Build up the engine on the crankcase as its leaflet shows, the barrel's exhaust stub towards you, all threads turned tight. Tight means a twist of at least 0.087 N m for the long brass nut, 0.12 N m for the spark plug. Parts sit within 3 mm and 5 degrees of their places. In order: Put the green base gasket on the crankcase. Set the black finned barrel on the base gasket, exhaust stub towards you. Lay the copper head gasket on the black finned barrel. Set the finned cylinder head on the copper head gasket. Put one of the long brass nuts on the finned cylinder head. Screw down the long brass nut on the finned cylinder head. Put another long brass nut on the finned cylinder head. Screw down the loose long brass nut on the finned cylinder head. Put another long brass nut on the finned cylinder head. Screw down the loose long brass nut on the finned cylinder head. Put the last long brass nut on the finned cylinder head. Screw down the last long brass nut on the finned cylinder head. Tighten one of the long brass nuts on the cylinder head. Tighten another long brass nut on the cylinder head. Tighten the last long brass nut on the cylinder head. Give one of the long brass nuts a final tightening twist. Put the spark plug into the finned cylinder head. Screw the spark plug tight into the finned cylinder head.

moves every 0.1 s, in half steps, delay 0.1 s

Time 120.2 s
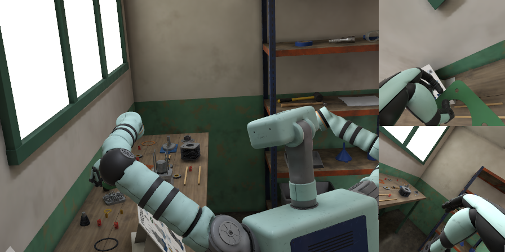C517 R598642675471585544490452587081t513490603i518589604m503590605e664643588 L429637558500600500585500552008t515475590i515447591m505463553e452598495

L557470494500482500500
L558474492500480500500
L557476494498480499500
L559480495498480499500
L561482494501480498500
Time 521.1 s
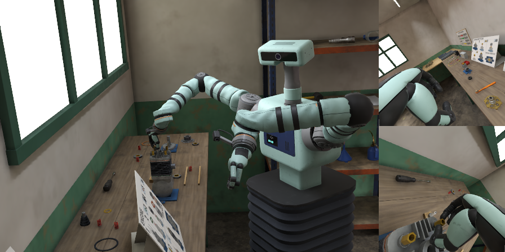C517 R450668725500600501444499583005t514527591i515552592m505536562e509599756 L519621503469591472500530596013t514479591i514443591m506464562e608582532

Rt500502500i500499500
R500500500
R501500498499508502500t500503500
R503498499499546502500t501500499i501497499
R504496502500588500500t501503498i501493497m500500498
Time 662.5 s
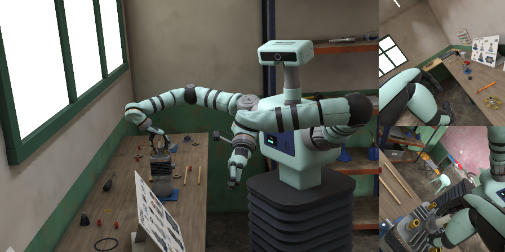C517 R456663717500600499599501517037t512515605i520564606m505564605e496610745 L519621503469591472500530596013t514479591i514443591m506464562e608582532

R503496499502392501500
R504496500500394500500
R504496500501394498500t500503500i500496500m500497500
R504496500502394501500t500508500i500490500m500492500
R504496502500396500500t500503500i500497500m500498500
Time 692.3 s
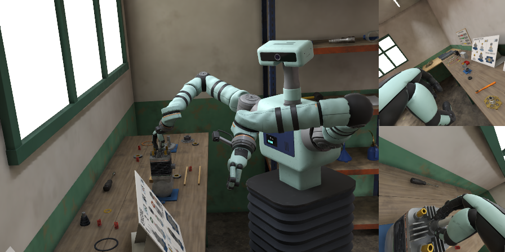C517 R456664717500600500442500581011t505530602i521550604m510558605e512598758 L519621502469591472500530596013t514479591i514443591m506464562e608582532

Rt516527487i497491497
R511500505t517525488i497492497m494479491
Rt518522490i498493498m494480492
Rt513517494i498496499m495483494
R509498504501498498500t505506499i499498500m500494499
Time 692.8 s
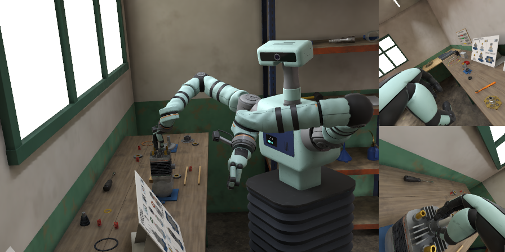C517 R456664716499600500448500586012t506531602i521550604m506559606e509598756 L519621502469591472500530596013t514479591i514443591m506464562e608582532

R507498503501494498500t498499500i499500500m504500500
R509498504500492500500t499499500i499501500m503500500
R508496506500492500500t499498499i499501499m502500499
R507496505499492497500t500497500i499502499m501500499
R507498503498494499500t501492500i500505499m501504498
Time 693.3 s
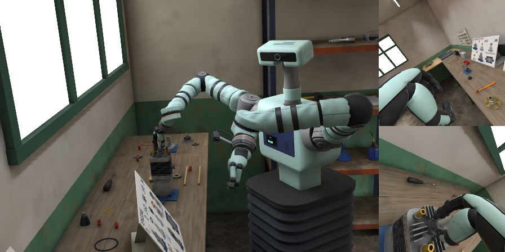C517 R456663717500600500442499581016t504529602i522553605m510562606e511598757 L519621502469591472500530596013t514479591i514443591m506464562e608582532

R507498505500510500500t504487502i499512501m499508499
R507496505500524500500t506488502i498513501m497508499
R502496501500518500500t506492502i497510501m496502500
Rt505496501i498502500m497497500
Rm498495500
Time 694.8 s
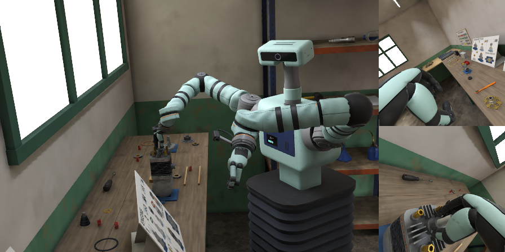C517 R456664717500600500450500586015t514528603i520555605m505556605e509598756 L519621503469591472500530596013t514479591i514443591m506464562e608582532

Rt503529485i497481493m500483492
hold
Rt502527486i498482494
Rt501525487i497484494m499484493
R503498497t500522490i496486495m499487495
Rt499519492i497488496m499489496
Rt499516493i497489496
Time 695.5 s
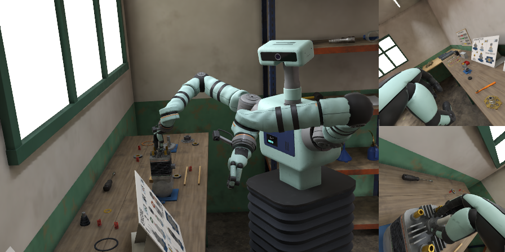C517 R456664717500600500450500586013t514529603i520554605m505556605e509598756 L519621503469591472500530596013t514479591i514443591m506464562e608582532

Rt499514494m500489496
R504498500500504500500t500517493i498487496m500488495
R505498498500522500500t501525488i498483494m499484493
R503498497500540500500t502528485i497482493m499483492
R503498497500550500500t502529485
R505498498500552500500
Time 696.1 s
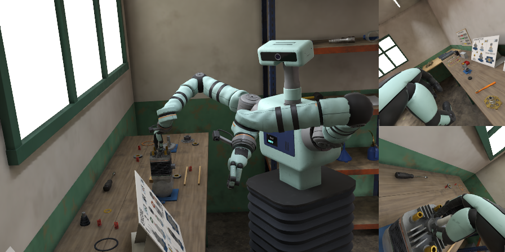C517 R456664717500600500464500593013t512529603i521553605m505556605e506599753 L519621503469591472500530595013t514479591i514443591m506464562e608582532

R507498499500552500500t506528486m499482492
R510498498500548500500i498485494
R512498498500530500500t510526487i498487495
R512498497500512500500t512525488
R512498497t513524489i498490496m497482492
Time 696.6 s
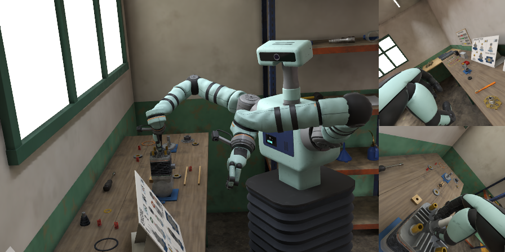C517 R455664717500600500505500600011t506530602i520550604m507557605e501599748 L519621503469591472500530595013t514479591i514443591m506464562e608582532

Rt513523489
Rt510518493i498493497m498486495
R512498497498498499500t503506498i499498499m500495498
R512496497498492499500t499500500i499501500m501500500
R512496498501490498500t499499500i499501500m500501500
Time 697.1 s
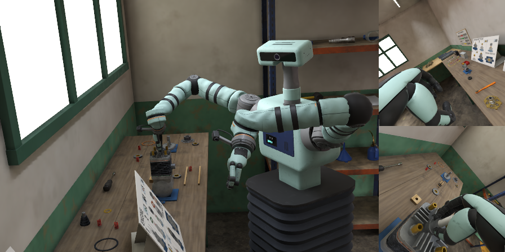C517 R455664717499600500504500600012t507530602i521551604m507558605e501599748 L519621503469591472500530595013t514479591i514443591m506464562e608582532

R510494498501492498500t499498500i499501500m500501500
R509494499500492500500t500497500i499501500m500501500
R511496500500484500500t501492501i499505500m500504500
R511496500498460499500t503488501i499510500m499508499
R508496501498436499500t505489502i498511500m498507500
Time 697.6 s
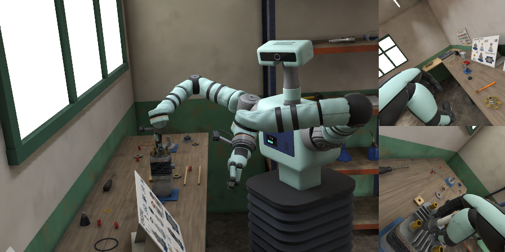C517 R456664717500600501492499600020t506526603i522556605m508561606e502599749 L519621503469591472500530596013t514479591i514443591m506464562e608582532

R506496502500424500500i498510500m498503500
R504496502500420500500t504496501i499503500m499498500
R504498502500420500500i500499500
R504498502500426500500
R504498502498456499500t500496500i500498500
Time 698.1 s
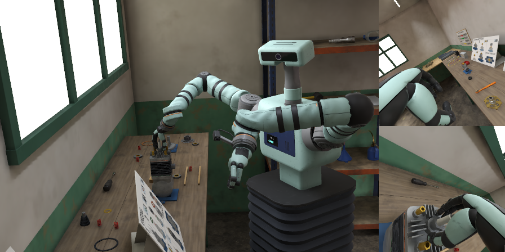C517 R457663717500600501429500571036t513517604i520566605m506566605e514598760 L519621503469591472500530596013t514479591i514443591m506464562e608582532

R504496502497486501500m500499500
R503496499499498502500t500499500
Rt500503500i500498500m500498500
Rt500509500i500492500m500492500
Rt500512500i500489500m500488500
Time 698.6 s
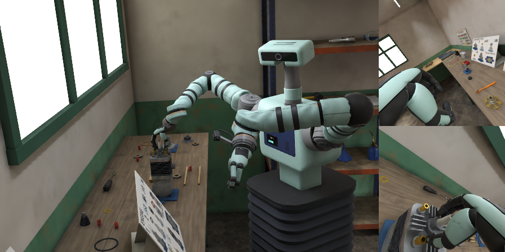C517 R457663717500600500417500556037t513515604i520564605m506564605e519598763 L519621503469591472500530596013t514479591i514443591m506464562e608582532

Rt500503500i500498500m500498500
Rt501511497i499497499m499495498
R504498500t502521492i499491497m499490495
Rt504530485i498485495m499484493
Rt503525487
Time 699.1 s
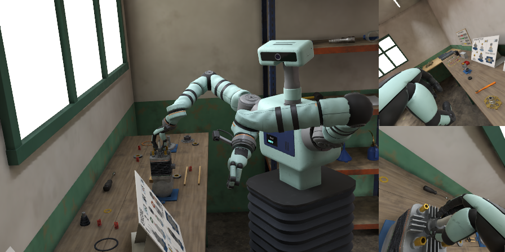C517 R457664717500600500417500556017t513528603i519557605m505558605e519598763 L519621503469591472500530595013t514479591i514443591m506464562e608582532

Rt503526487i498483494m499482493
Rt503526487i498482494
Rm500483493
Rm501485494
hold
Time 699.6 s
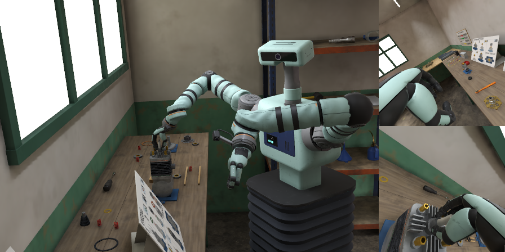C517 R457664718500600500417500556014t513529603i520556605m504555604e519598763 L519621503469591472500530595013t514479591i514443591m506464562e608582532

R503498497
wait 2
R503498497500502500500
R502498496500522500500
R502498496500542500500
R502500496500550500500
R503500497500550500500
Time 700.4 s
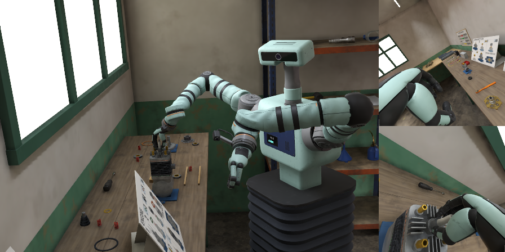C517 R457664717499600500427499569014t511529602i520555605m505556605e515599761 L519621503469591472500530595013t514479591i514443591m506464562e608582532

R503498499500552500500t508527486m500484492
R504498500500550500500e468496469
R506498501500530500500
R506498501501512498500t513527486m498482492
hold
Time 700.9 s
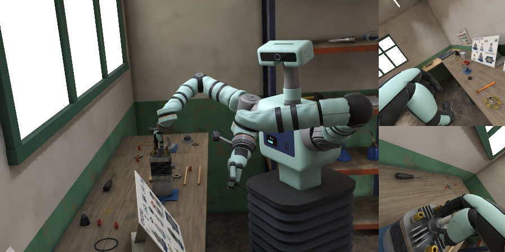C517 R456664717499600500461500592012t505531602i521553604m507557605e507598754 L519621503469591472500530596013t514479591i514443591m506464562e608582532

Rt515527486
Rt512521491i497490496m498486494
Rt504507498i499496499m499495499
Rt500499500i500501500m500501500
Rt500499500i500501500
Rt500498500i500502500m501501500
Rt500498500i500502500m500502500
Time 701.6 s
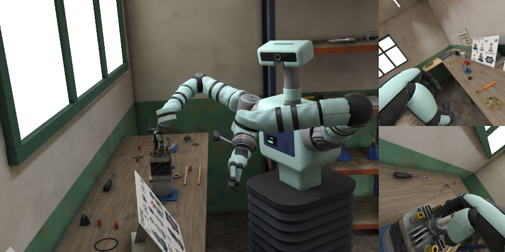C517 R456664717500600500462499592016t505529602i521555605m507559605e507598754 L519621503469591472500530596013t514479591i514443591m506464562e608582532

Rt501492501i499505500m500505500
Rt504488502i500509500m499509500
Rt506489502i499510500m499506500
Rt506492502i499506501m499501500
Ri499500501m499497500
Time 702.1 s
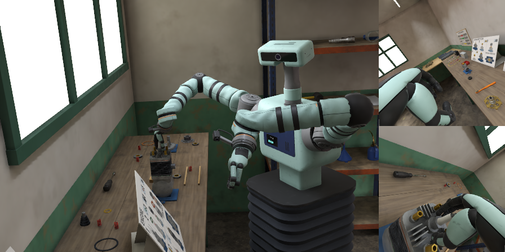C517 R457664717500600501462500593034t508519603i521564605m506567605e507598753 L519621503469591472500530596013t514479591i514443591m506464562e608582532

hold
Rt501499500
R502496501
R502494501
R502490501t501500500
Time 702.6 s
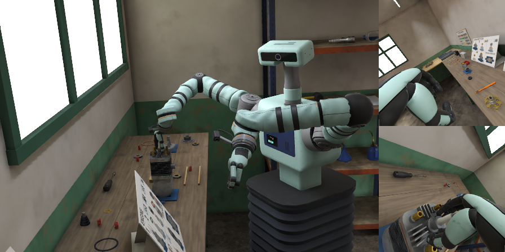C517 R457664717500600501462500593037t512515604i520564606m505564605e507598753 L519621503469591472500530596013t514479591i514443591m506464562e608582532

R502482501
R504466500
R504448500
R506434502
R509428508t500497500i500503500m500503500
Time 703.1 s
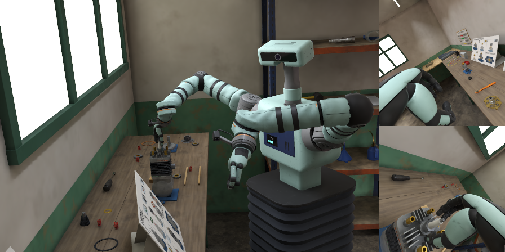C517 R457655717500600500462500593037t513515604i520564606m505564605e508597754 L519621503469591472500530596013t514479591i514443591m506464562e608582532

R522432520t500492500i500508500m500508500
R534442532500500500500t500486500i500513500m500514500
R547448542t500483500i500517500m500517500
R555454550t500482499i500514500m500518500
R553460549t500487498i500513498m500513499
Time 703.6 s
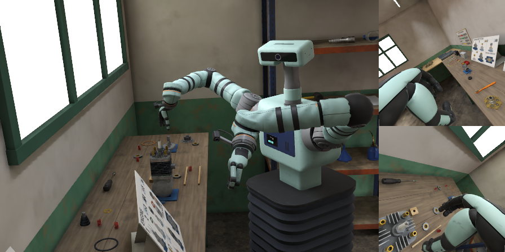C517 R465639725499600500462500592067t513500605i520580606m505579606e518595762 L519621503469591472500530596013t514479591i514443591m506464562e608582532

R547464544m500508499
R536474533t500497499m500503500
R522482520
R511490509
hold
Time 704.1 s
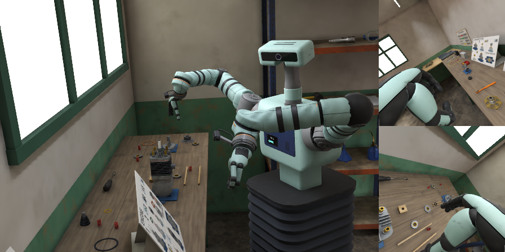C517 R475631734500600500462500593081t512490603i520587605m506590605e531597769 L519621503469591472500530596013t514479591i514443591m506464562e608582532

hold
hold
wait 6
R504498502
hold
hold
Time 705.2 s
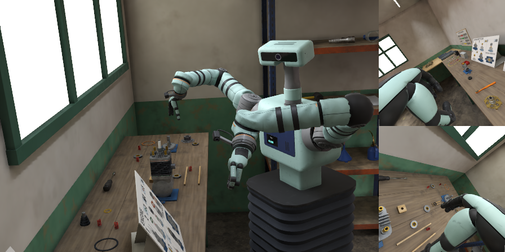C517 R475632734500600500462500593081t512489603i520588605m506590605e531597769 L519621503469591472500530596013t514479591i514443591m506464562e608582532

hold
hold
hold
hold
hold
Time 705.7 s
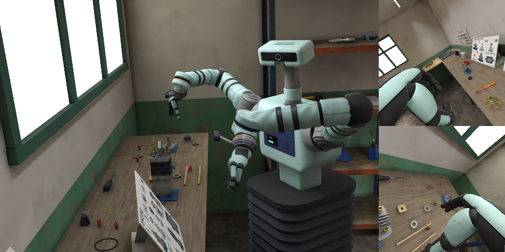C517 R475632734500600500462500593081t512489603i520588605m506590605e531597769 L519621503469591472500530596013t514479591i514443591m506464562e608582532

hold
hold
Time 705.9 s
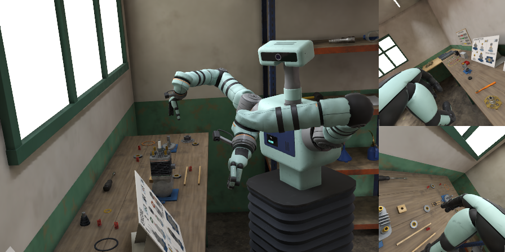C517 R475632734500600500462500593081t512489603i520588605m506590605e531597769 L519621503469591472500530596013t514479591i514443591m506464562e608582532

hold
hold
hold
hold
hold
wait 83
done
